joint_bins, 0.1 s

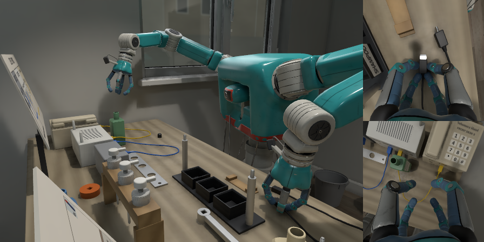R joints 117 50 -99 78 115 -64 145, 601 -139 198, 27 21 -94, -9 -97 -24, 45, tips 0 -29 123, 29 0 124, 0 29 123, -29 0 123. L joints 89 131 -114 127 -74 60 -131, 225 501 15, 0 -22 -98, -69 -71 16, 19, tips 0 18 123, 20 0 124, 0 -14 123, -11 0 123. Torso joints 300. Base. Camera 551 941 351, -20 -94 -27, -98 21 -1

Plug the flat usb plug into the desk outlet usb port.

128 128 128 128 128 128 128 91 128 128 128 128 128 128 128 128 128 128 128 128 130 132 139 129 133 138 135 3 128 125 126 125 128 126 128 132 125 132 128 125 128 128 128 128
